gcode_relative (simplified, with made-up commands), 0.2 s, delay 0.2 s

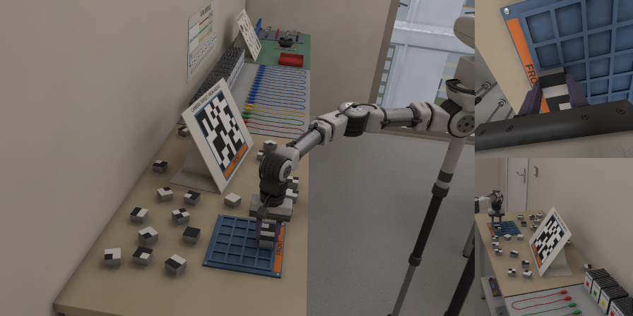R 857 291 41, 0 0 -100, 98 -19 0, 40. Base. Camera 1043 1294 818, -7 -88 -47, -100 4 7

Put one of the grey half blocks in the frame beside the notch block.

G91 G1 X-0.2 Y-0.3 Z-0.1 A0.0 B0.0 C0.0 S54.6
